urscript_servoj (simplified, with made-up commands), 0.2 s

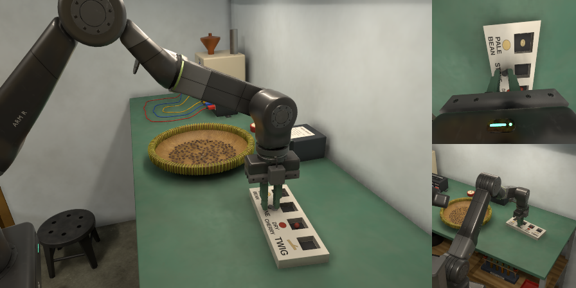R joints 11 56 59 0 65 -80, 673 -184 37, 0 0 -100, 93 -36 0, 17. Torso joints 417. Camera 295 -656 467, 42 81 -42, 88 -48 -5
servoj([0.1898, 0.9772, 1.0283, 0.0009, 1.1332, -1.3938])
rq_move(216)
set_torso([0.417])

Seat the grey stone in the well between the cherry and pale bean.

servoj([0.1902, 0.9771, 1.0284, 0.0012, 1.1344, -1.3943])
rq_move(223)
